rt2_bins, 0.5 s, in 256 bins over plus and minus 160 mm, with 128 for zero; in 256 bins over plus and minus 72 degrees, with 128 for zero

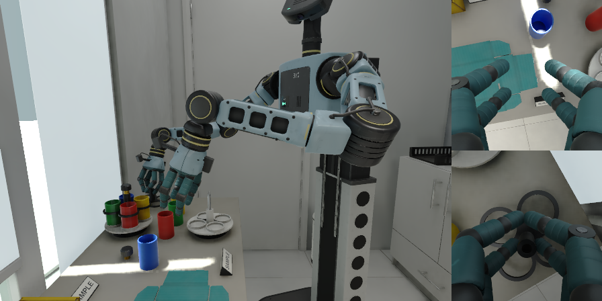R 627 -193 72, 28 25 -93, 67 -75 0, 0, tips 19 -9 128, 19 5 127, -19 16 131, -19 -16 131. L 550 271 191, 30 -17 -94, -46 -89 1, 36, tips 19 26 131, 19 -26 131, -19 -26 131, -19 26 131. Base. Camera 587 844 411, -25 -95 -19, -97 26 -2

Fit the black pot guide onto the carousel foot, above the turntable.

0 101 170 191 128 129 125 255 128 128 128 128 128 128 128 128 128 128 128 128 128 128 128 128 128 128 172 128 128 128 128 128 128 128 128 128 128 128 128 128 128 128
